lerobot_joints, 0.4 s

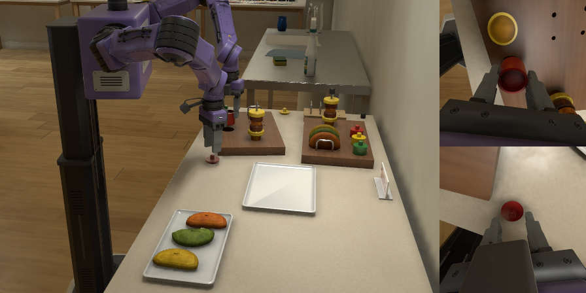R joints 116 49 43 134 -77 -70 71, 345 -177 57, 0 0 -100, 47 -89 0, 41. L joints 116 19 54 113 -57 -67 -10, 404 42 88, 0 0 -100, 94 -34 0, 45. Torso joints 813. Base. Camera 339 -1600 649, 2 92 -39, 100 -2 1
{"right_j1.pos": 115.8, "right_j2.pos": 48.9, "right_j3.pos": 43.2, "right_j4.pos": 133.7, "right_j5.pos": -76.6, "right_j6.pos": -70.1, "right_j7.pos": 71.0, "right_grip.pos": 44, "left_j1.pos": 115.6, "left_j2.pos": 19.1, "left_j3.pos": 53.5, "left_j4.pos": 112.7, "left_j5.pos": -57.4, "left_j6.pos": -66.8, "left_j7.pos": -10.4, "left_grip.pos": 47, "t1.pos": 812.6, "forward.pos": 0.0, "left.pos": 0.0, "turn_left.pos": 0.0}

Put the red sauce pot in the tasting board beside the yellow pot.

{"right_j1.pos": 115.9, "right_j2.pos": 49.3, "right_j3.pos": 43.1, "right_j4.pos": 133.8, "right_j5.pos": -76.7, "right_j6.pos": -70.0, "right_j7.pos": 70.8, "right_grip.pos": 38, "left_j1.pos": 114.6, "left_j2.pos": 17.5, "left_j3.pos": 53.4, "left_j4.pos": 112.5, "left_j5.pos": -58.6, "left_j6.pos": -65.4, "left_j7.pos": -9.3, "left_grip.pos": 44, "t1.pos": 812.4, "forward.pos": 0.2, "left.pos": 0.0, "turn_left.pos": 0.0}
